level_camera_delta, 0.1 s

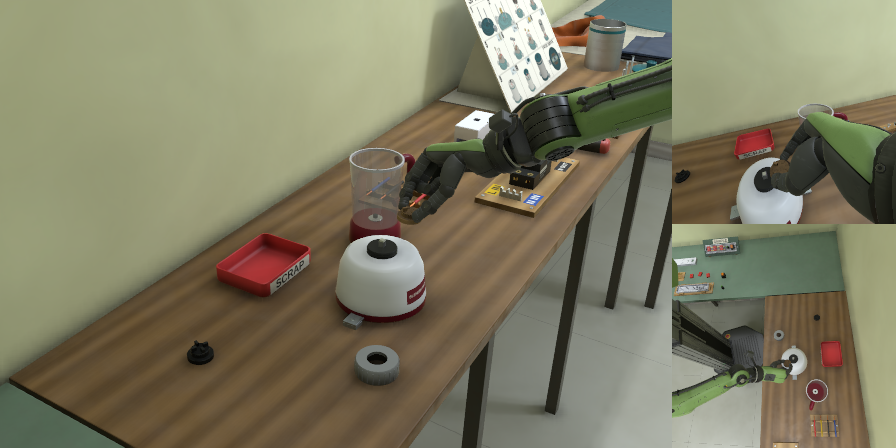R 109 509 975, -59 77 -27, -46 -4 89, 11, tips 16 28 124, 15 64 126, 7 44 68, -10 41 60. Base. Camera 656, 0 48 88, 100 0 0

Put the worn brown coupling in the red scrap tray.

R498500501500502500489t500504499i500495499m500500499r500500500 B500500500
